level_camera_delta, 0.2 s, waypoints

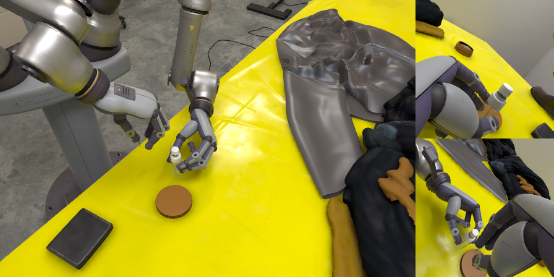R -136 511 487, 0 100 0, 99 0 17, 13, tips 17 37 136, 23 63 137, 6 69 138, -13 62 134. L -72 623 507, -65 33 -69, -71 7 70, 20, tips 18 -35 136, 24 -71 138, 5 -70 137, -11 -27 71. Camera 684, 0 73 68, 100 0 0

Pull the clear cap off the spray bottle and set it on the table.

R465532491500500500488t503526490i499484493m500486493r500500500 L501515501498500498485t504460480i498524491m500520491r500500500
